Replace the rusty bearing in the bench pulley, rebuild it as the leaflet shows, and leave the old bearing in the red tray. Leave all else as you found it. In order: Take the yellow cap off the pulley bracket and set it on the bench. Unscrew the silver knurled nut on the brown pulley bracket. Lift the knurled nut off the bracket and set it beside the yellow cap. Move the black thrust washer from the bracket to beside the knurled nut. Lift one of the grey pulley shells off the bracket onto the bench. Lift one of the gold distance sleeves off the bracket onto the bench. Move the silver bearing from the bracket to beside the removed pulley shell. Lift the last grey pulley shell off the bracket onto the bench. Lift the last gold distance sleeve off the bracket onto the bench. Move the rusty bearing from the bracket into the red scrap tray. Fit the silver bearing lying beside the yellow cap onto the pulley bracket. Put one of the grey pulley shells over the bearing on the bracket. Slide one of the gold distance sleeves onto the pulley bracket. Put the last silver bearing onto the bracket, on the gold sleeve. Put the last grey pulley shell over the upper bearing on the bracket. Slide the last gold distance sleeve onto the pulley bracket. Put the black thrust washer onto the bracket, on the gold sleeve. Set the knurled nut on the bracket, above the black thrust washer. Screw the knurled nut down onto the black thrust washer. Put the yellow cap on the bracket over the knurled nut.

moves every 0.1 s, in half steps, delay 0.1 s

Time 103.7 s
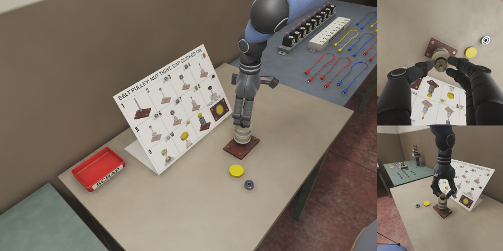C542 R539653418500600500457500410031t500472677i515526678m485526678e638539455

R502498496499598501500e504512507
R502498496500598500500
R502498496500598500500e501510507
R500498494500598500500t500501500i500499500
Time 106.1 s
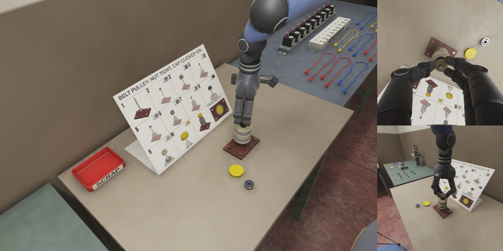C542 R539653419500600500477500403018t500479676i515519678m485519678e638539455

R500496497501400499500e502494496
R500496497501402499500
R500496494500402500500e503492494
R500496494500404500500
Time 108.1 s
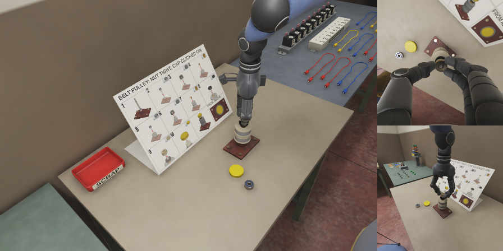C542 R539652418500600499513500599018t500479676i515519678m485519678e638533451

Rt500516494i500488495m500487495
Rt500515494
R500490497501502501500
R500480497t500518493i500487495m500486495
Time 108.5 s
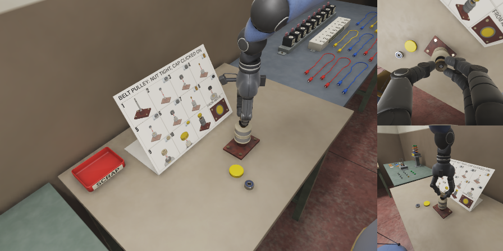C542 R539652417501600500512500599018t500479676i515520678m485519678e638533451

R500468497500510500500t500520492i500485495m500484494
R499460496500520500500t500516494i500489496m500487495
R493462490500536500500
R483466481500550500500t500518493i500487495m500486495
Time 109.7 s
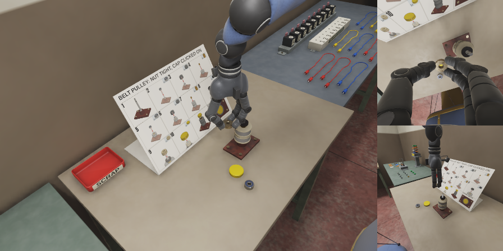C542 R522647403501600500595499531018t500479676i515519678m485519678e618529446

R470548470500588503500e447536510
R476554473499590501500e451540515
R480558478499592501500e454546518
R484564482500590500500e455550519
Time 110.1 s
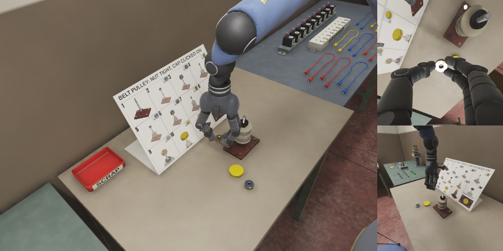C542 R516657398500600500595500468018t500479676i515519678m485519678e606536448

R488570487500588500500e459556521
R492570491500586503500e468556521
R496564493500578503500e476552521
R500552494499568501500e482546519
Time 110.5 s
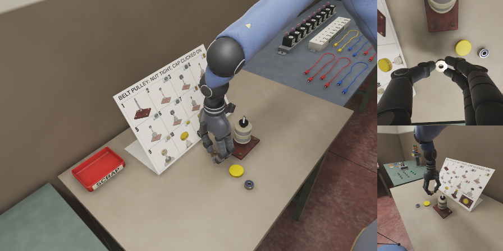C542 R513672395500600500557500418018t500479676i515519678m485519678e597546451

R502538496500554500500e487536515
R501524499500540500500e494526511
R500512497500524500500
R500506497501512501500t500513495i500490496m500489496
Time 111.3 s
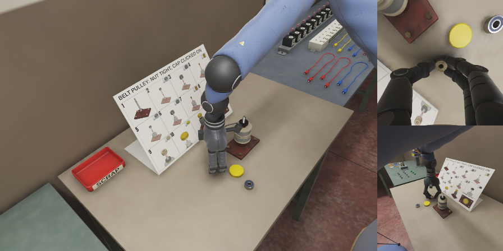C542 R513683395500600500514500401021t500477676i515521678m485520678e593554454

Rt500494500i500506500m500507500
Rt500492500i500508500m500508500
Rt500495500i500506500m500506500
Rt500499500i500501500m500501500
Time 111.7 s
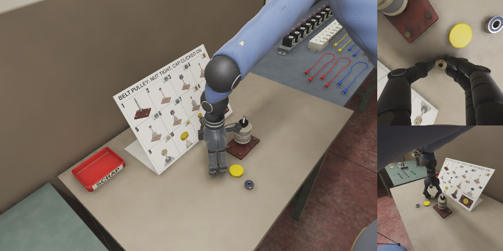C542 R513683395500600500514500401032t500471676i515526678m485526678e593554454

R500486497t500499500i500502500m500503500
R503468497i500502500m500502500
R504440499500506500500t500498500
R507414502500516500500e539458492
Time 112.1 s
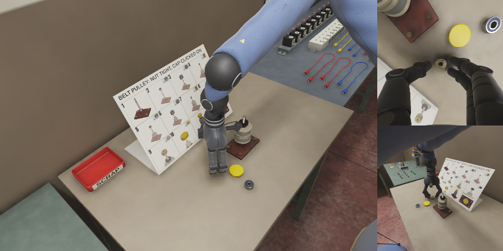C542 R513679395500600500514500401039t500469677i515530678m485530678e595551454

R514398509500532500500e553452493
R523394517500546500500e564456496
R534400529500560500500e572468502
R542410537500570500500e582478507
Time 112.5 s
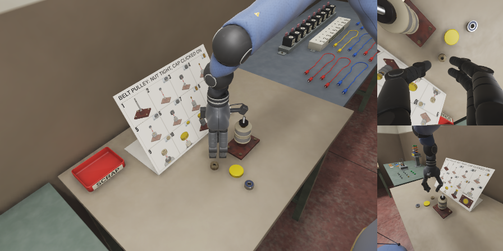C542 R516661397500600500493500400040t500468676i515531678m485530678e605543452

R556424550499576499500e591488512
R567440556499576499500e597500518
R572462562500572497500e600492509
R572484562501566499500e600472491
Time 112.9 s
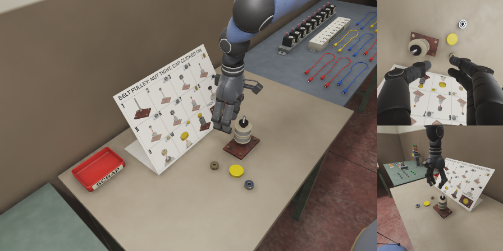C542 R527645407499600499443499418040t500468676i515531678m485531678e624540454

R557506548501552499500e577476490
R535524527501534499500e540500502
R515546513501520499500e508524515
R504558504e491532519
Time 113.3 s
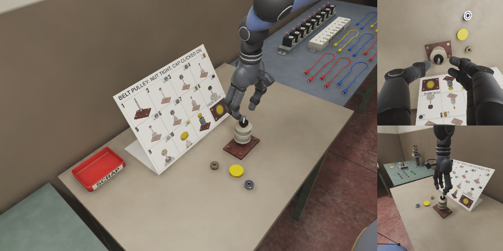C542 R539645417499600500417499445041t500468676i515531678m485531678e640536453

R501552499e489528518
R502534496500500500500t500501500i500499500m500498500
R499516496
R500506497t500504499i500496499m500496499
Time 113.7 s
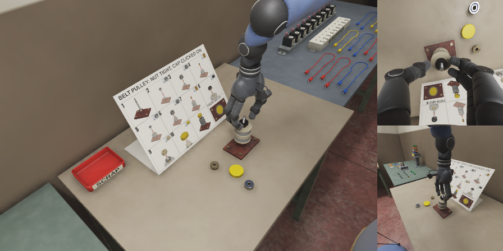C542 R540656418500600500414500448040t500468676i515531678m485530678e638541456

R500502497t500504500i500496500m500496500
Rt500511500i500489500m500495500
Ri500496500m500495500
Rt500504500i500495500m500495500
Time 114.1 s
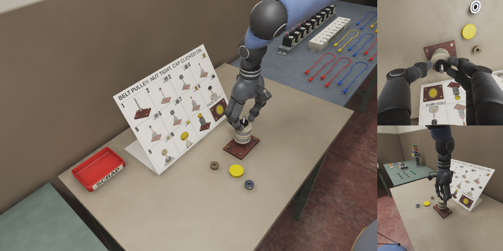C542 R540658418500600500414500448031t500473676i515526678m485526678e637542457

Rt500499500i500499500m500499500
Rt500503499i500497499m500498499
Rt500507498i500495499m500497499
hold
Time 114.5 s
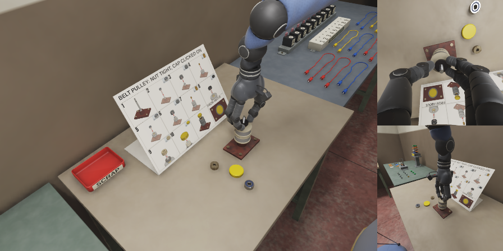C542 R539657418500600500415500448025t500476677i515523678m485524678e637542457

Rm500496499
hold
hold
R500478497t500506498i500495498
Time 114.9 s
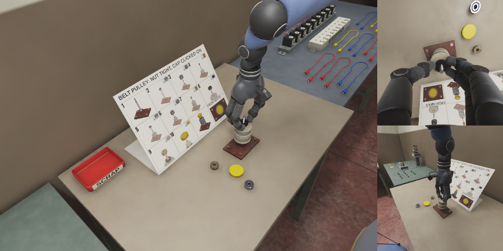C542 R540657418500600500415500448023t500478677i515522678m485524678e637542457

R500456497
R499438496m500495499e519476485
R497436494t500507498e514472482
R484442482e494472481
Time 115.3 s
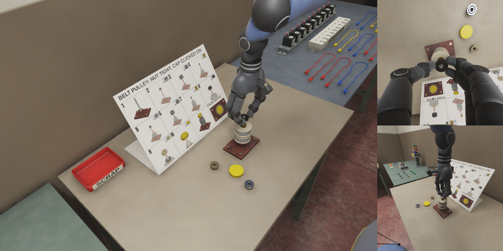C542 R539648418500600500415500448023t500478677i515522678m485523678e640537454

R465458470e465474483
R439482453t500508497i500494498m500494498e433478482
R424502439e409484480
R420526435e398496482
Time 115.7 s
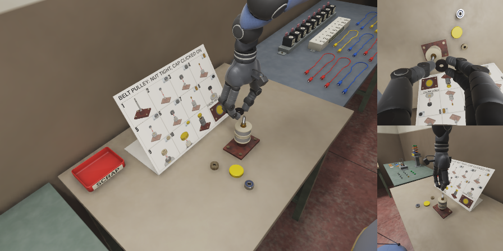C542 R532642413500600500415500448022t500478676i515522678m485523678e632532450

R424544437e399510489
R436566447e407526498
R450578459e419538506
R467584473e438546513
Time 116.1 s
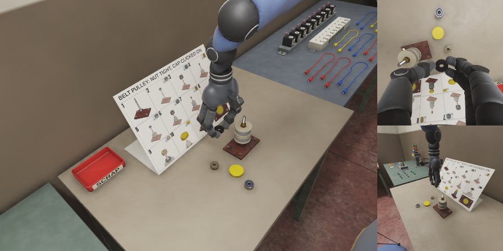C542 R516651401501600500414501448022t500478676i515522678m485523678e610532447

R482576484e458544516
R495556491e479534516
R502530496
R503514497
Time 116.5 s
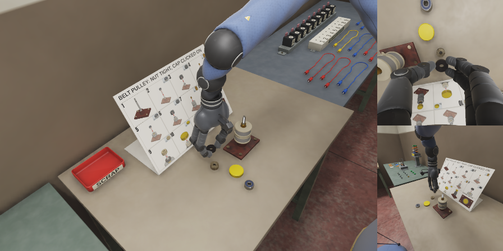C542 R511667398501600500414501448022t500478676i515522678m485523678e599540448

R500504497
hold
hold
R500498497
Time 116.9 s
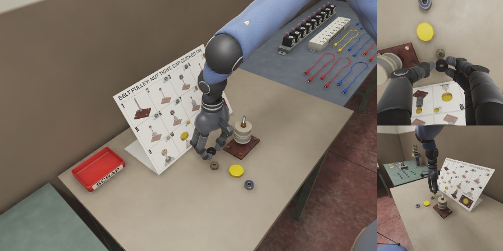C542 R511669397500600500414500448022t500478676i515522678m485523678e598541449

hold
R502500496
R506512492
R511528485
R511542485
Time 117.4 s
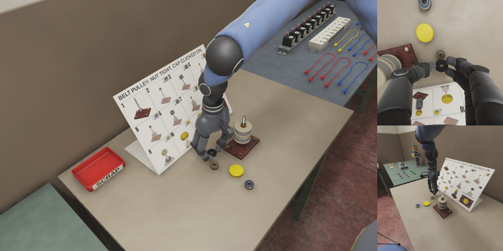C542 R512671397500600500414500448022t500478676i515522678m485523678e598542449

R508548488
R505540493e487524509
R502522496t500505499i500495499m500496499
R502508496t500502500i500498500m500498500
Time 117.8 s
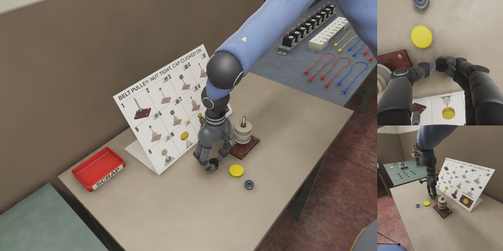C542 R513680395500600500415500448022t500478676i515522678m485523678e594547451

R502504496t500499500i500501500m500501500
Rt500498500i500502500m500502500
Rt500497500i500504500m500504500
Rt500496500i500505500m500505500
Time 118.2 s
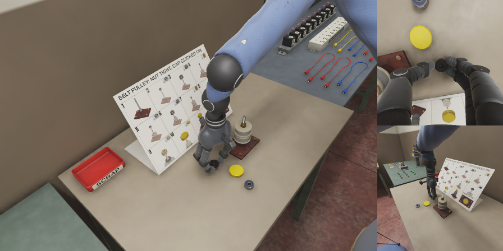C542 R513681395500600500415500448026t500476677i515524678m485525678e593548451

Rt500493500i500506500m500506500
Rm500503500
hold
hold
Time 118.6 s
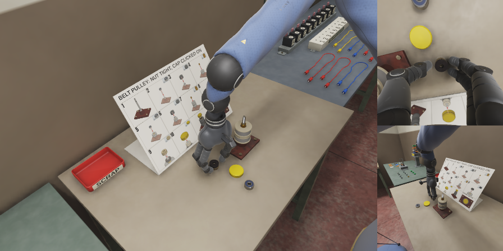C542 R513681395500600500415500448038t500469677i515530678m485530679e593548451

R501476499t500494500i500506500m500506500
R501452499t500486500i500514500m500514500
R506420500e537460491
R511400506e552450488
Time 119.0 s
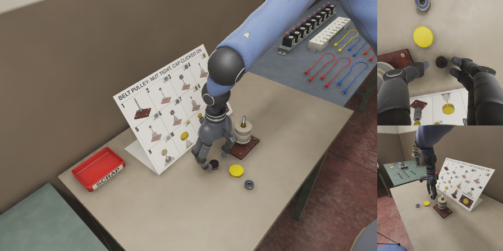C542 R514675395500600500414500448055t500460677i515538679m485538679e596546451

R520388517e569448489
R533394527e580458495
R548404541e593468502
R560418551e602478508
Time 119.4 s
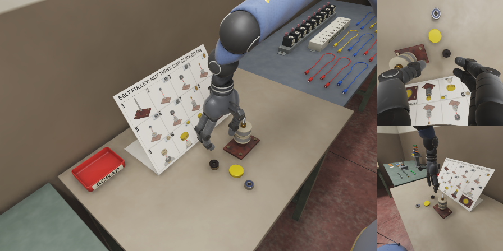C542 R519653400499600500415499448066t500455677i515544678m485544678e609535448

R570442563e604496514
R576464569e604510519
R569494562e585522523
R553518547e558530523
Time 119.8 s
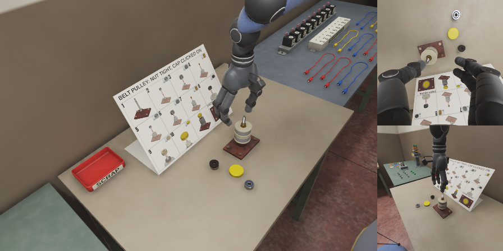C542 R534642413499600499415499448066t500455677i515544678m485544678e632533451

R531544526e523532522
R510562508e495534521
R500574497e479536522
R500578497e478540523
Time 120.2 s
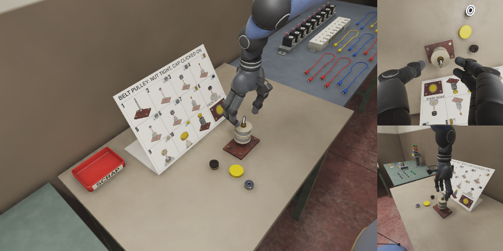C542 R539653418500600500415500448066t500455677i515544678m485544678e639539455

R500558497e485532519
R501534499t500504500i500496500m500496500
R502516496t500504499i500497499m500497499
R502506496t500503500i500497500m500497500
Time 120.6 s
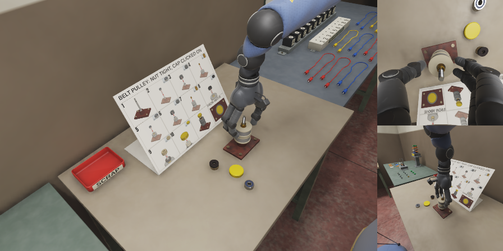C542 R539664418500600500414500448064t500456677i515542678m485542679e635544458

Rt500504499i500497499m500496499
Rt500509498i500493499m500493499
R500498497t500502500i500498500m500498500
Rt500505500i500495500m500496500
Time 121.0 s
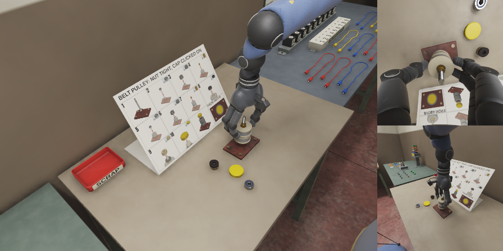C542 R539665418500600500415500448052t500463675i515537677m485537677e635545458

Rt500509499i500493499m500493499
Rt500513497i500491498m500490498
hold
Rt500513497i500490498m500489498
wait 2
R500482497
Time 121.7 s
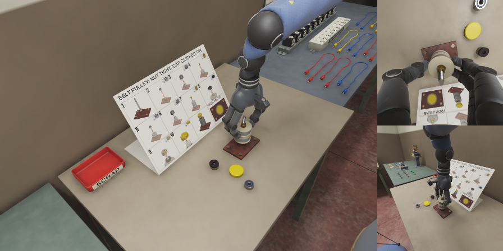C542 R539665418500600500415500448048t500465676i515535677m485536678e635545458

R500464497
R500440497e520476487
R500422497e524468481
R500418497e524468481
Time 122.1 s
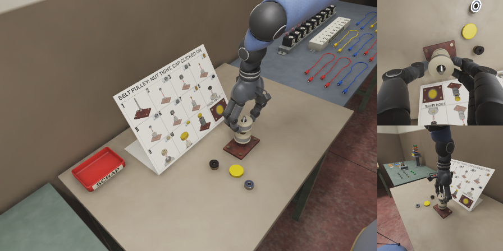C542 R539657418500600500415500448048t500465676i515535677m485536678e637542457

R499428493e518474484
R491446481e499476484
R482462465e480478483
R468476437e454476482
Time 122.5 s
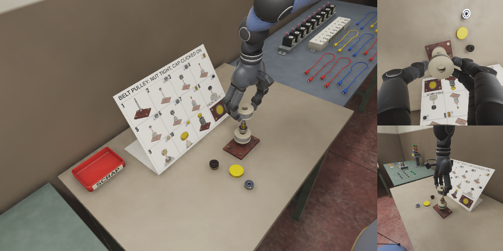C542 R538644416500600500415500448048t500465676i515535677m485536678e640536453

R456488416e433476480
R451498404e419478476
R450508403e415486477
R451520404e410494479
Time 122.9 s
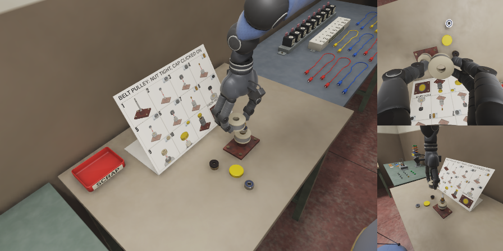C542 R529642399500600501414501448048t500465676i515535677m485536678e626529447

R451530407e408502478
R454540410e406510480
R456550413e403518480
R460564423e405528484
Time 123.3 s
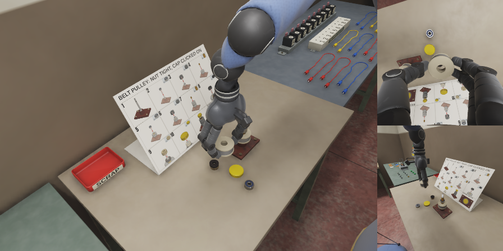C542 R518650381501600501414501448048t500465676i515535677m485536678e605528441

R467576433e409538488
R473586446e415548496
R481592461e423556502
R488590475e440558508
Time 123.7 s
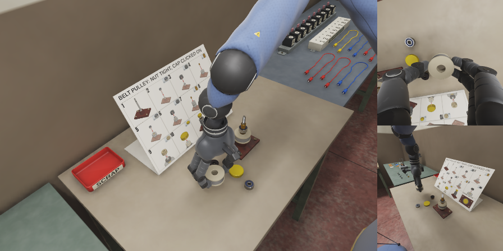C542 R511666368501600501414501448048t500465676i515535677m485536678e584534437

R495578488e460552512
R500554497e478538512
R503530497t500510498i500493499m500492499
R503512497t500503500i500497500m500497500
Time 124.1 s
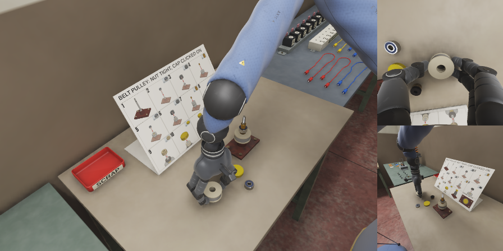C542 R510681366500600500414500448048t500465676i515535677m485536678e573543438

R500504497t500499500i500501500m500501500
Rt500498500i500502500m500502500
Rt500497500i500503500m500503500
Rt500496500i500504500m500504500
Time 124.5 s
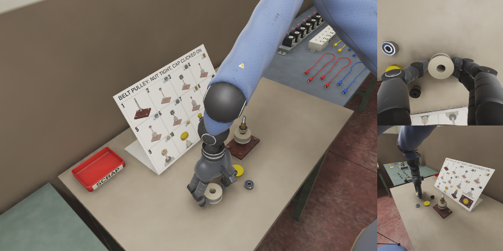C542 R510682366500600500415500448053t500462676i515537678m485537678e572545438

Rt500493500i500506500m500506500
hold
Rm500503500
R500492497
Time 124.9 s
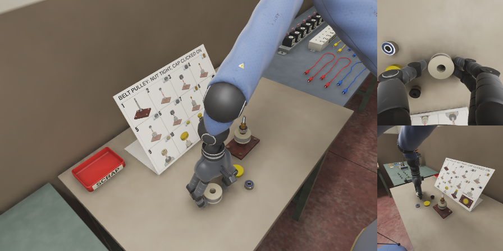C542 R510682366500600500414500448064t500456676i515542678m485543678e573545439

R500474497
R501450499t500506500i500494500m500494500
R504422502t500512500i500488500m500488500e544456498
R509404510t500512500m500488500e561448499
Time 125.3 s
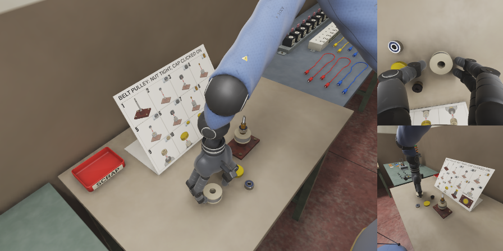C542 R510676366500600500415500448061t500458676i515541678m485541678e575542438

R517400525t500512500i500488500m500488500e576450507
R525404542t500512500i500489500m500488500e588458514
R532416560t500502500i500499500m500498500e598468522
R539428573t500501500i500500501m500499500e603480528
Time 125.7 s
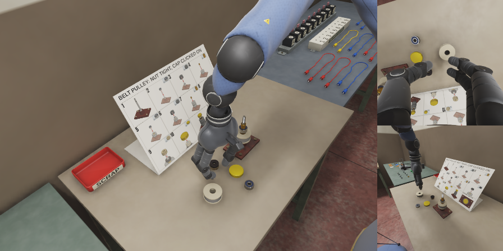C542 R514656373499600500415499448031t500473676i515526678m485526678e591531439

R546442580t500501500i500500501m500499500e603492531
R548454586t500505499i500496499m500496499e600500531
R552466590t500504500i500495500m500495500e600506531
R552476593i500497499m500498499e595514530
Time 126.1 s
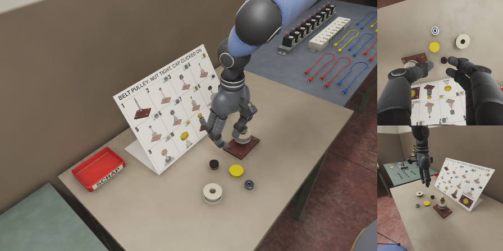C542 R524644391499600499415499448028t500475676i515526678m485524678e613528444

R553486595t500499500i500500501m500500501e592522530
R551496592t500501500i500499500m500499500e584526527
R548508583t500500501m500500501e572530526
R538518566t500502500m500499500e551530524
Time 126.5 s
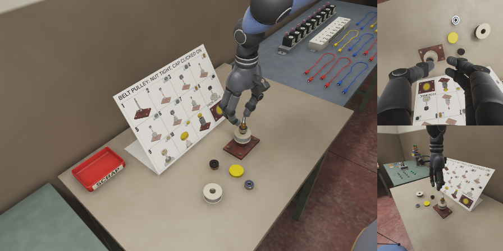C542 R535643411499600499415499448025t500476676i515524678m485523678e634532450

R522530539t500501500i500498500e523528520
R509544516e501526516
R501558501i500499500
R500562497
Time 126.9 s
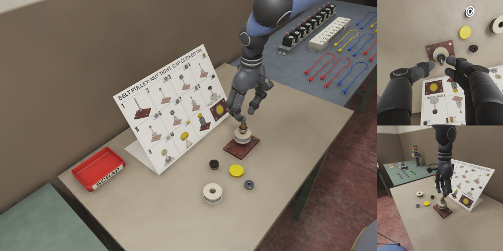C542 R540650418500600499415500448023t500477677i515522678m485523678e640538454

R500548497
R500526497t500504500i500495500m500495500
R500510497t500503499i500497499m500497499
R502504496t500501500i500499500m500499500
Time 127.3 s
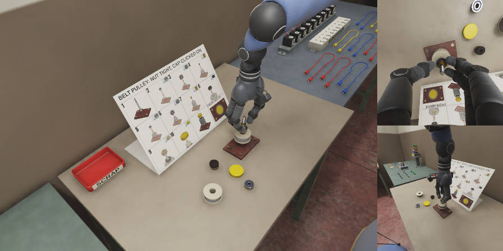C542 R540660419500600500414500448020t500478676i515520678m485521678e637543457

Rt500501500i500499500m500499500
R500498497t500504499i500497499m500497499
Rt500504500i500496500m500496500
Rt500504500i500496500m500495500
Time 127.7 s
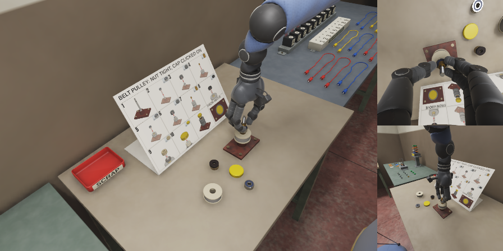C542 R540660418500600500415500448015t500481676i515518678m485518678e637543458

Rt500503501i500497501
Rt500504500i500496500m500496500
Rt500504500i500495500m500495500
Rt500499500i500495500m500499500
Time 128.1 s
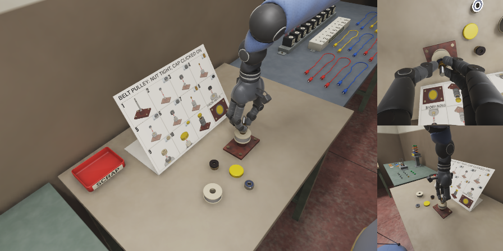C542 R540660418500600500415500448007t500485676i515514678m485515678e637543458

Rt500501499i500499499m500499499
Rt500505498i500498498m500497498
Rt500508497i500497498m500495498
hold
